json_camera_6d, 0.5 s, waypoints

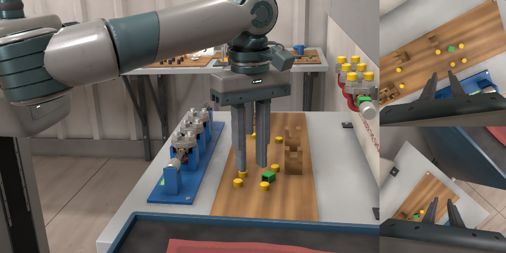R 110 62 772, 6 94 33, -94 17 -31, 29. L 130 14 1027, 6 94 33, -49 31 -81, 35. Camera 447, -6 -94 -33
{"right": {"position": [0.110, 0.062, 0.772], "rotation": [0.344, 0.296, -0.891, -0.937, 0.166, -0.306], "gripper": 0.029}, "left": {"position": [0.130, 0.014, 1.027], "rotation": [0.870, 0.113, -0.480, -0.490, 0.314, -0.813], "gripper": 0.035}}

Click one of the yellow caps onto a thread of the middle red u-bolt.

{"right": {"position": [0.121, 0.071, 0.745], "rotation": [0.311, 0.293, -0.904, -0.949, 0.156, -0.275], "gripper": 0.029}, "left": {"position": [0.122, 0.073, 0.999], "rotation": [0.892, 0.093, -0.443, -0.448, 0.318, -0.836], "gripper": 0.035}}
